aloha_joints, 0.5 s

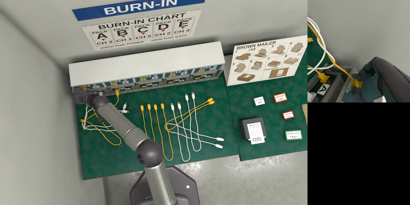R joints -8 61 29 61 7 19 -96, 736 338 205, 61 -2 -80, 1 100 -2, 9, tips 17 30 124, 16 63 126, 6 45 63, -10 43 56, -22 42 51. Torso joints 697. Base. Camera 363 34 1581, 18 -4 -98, -17 -99 0
[-0.136, 1.062, 0.510, 1.062, 0.126, 0.330, -1.672, 0.10, 0.017, 0.030, 0.124, 0.016, 0.063, 0.126, 0.006, 0.045, 0.063, -0.010, 0.043, 0.056, -0.022, 0.042, 0.051, 0.697, 0.000, 0.000, 0.000]

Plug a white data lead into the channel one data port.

[0.011, 0.861, 0.651, 1.402, 0.142, 0.335, -1.717, 0.14, 0.015, 0.027, 0.124, 0.015, 0.067, 0.125, 0.006, 0.044, 0.072, -0.010, 0.041, 0.064, -0.021, 0.039, 0.057, 0.697, 0.000, 0.000, 0.000]
